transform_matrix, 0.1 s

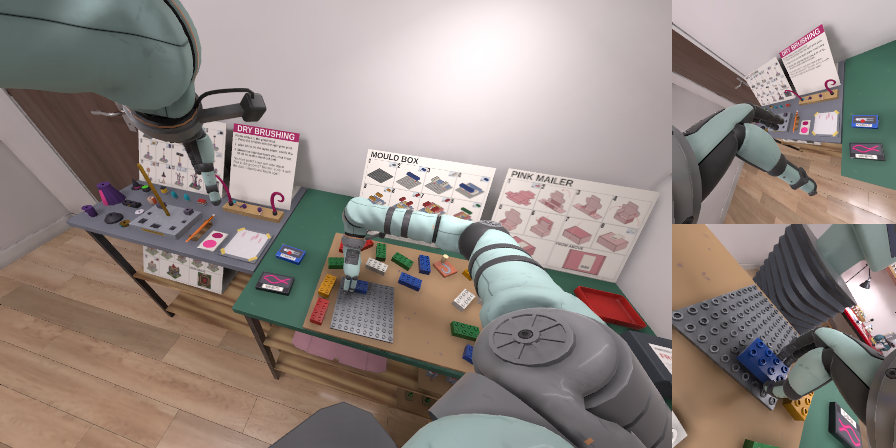R 394 -295 40, 0 0 -100, -74 68 0, 31, tips 13 16 105, 18 59 106, 3 59 105. L 475 -44 399, 0 0 -100, -100 0 0, 81, tips 13 10 103, 18 -89 104, 3 -90 105. Base. Camera 124 -47 594, 61 -41 -67, -52 -85 6
right matrix: -0.677 -0.736 0.005 0.394 -0.736 0.678 0.000 -0.295 -0.003 -0.004 -1.000 0.040; gripper: 0.031; thumb: 0.013 0.016 0.105; index: 0.018 0.059 0.106; middle: 0.003 0.059 0.105
left matrix: 0.000 -1.000 -0.001 0.475 -1.000 0.000 0.002 -0.044 -0.002 0.001 -1.000 0.399; gripper: 0.081; thumb: 0.013 0.010 0.103; index: 0.018 -0.089 0.104; middle: 0.003 -0.090 0.105
base: 0.000 0.000 0.000

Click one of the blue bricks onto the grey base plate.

right matrix: -0.678 -0.735 0.005 0.394 -0.735 0.678 0.001 -0.298 -0.004 -0.004 -1.000 0.054; gripper: 0.039; thumb: 0.013 0.011 0.105; index: 0.018 0.066 0.106; middle: 0.003 0.065 0.105
left matrix: 0.000 -1.000 0.000 0.474 -1.000 0.000 0.001 -0.043 -0.001 0.000 -1.000 0.399
